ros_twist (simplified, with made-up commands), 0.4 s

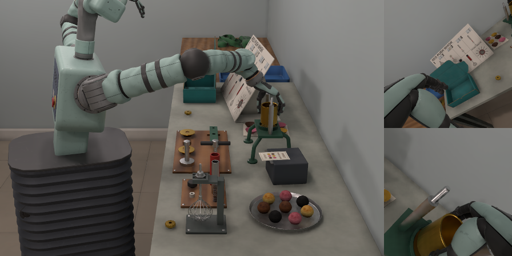R 662 -203 149, 0 0 -100, 89 -46 0, 54, tips 12 7 105, 18 73 105, 3 73 105. L 293 399 390, 0 0 -100, -100 0 0, 81, tips 13 10 103, 18 -89 104, 3 -90 105. Base. Camera -89 -1827 827, 26 89 -39, 96 -28 -1

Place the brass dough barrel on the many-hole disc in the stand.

right_twist: {linear: {x: 0.000, y: 0.002, z: -0.013}, angular: {x: 0.00, y: 0.00, z: 0.02}}
right_gripper: {position: 0.039}
right_thumb: {thumb_x: 0.000, thumb_y: 0.000, thumb_z: 0.000}
right_index: {index_x: 0.000, index_y: 0.000, index_z: 0.000}
right_middle: {middle_x: 0.000, middle_y: 0.000, middle_z: 0.000}
left_twist: {linear: {x: 0.001, y: 0.001, z: 0.000}, angular: {x: 0.00, y: 0.00, z: 0.00}}
left_gripper: {position: 0.081}
left_thumb: {thumb_x: 0.000, thumb_y: 0.000, thumb_z: 0.000}
left_index: {index_x: 0.000, index_y: 0.000, index_z: 0.000}
left_middle: {middle_x: 0.000, middle_y: 0.000, middle_z: 0.000}
cmd_vel: {linear: {x: 0.000, y: 0.000}, angular: {z: 0.000}}
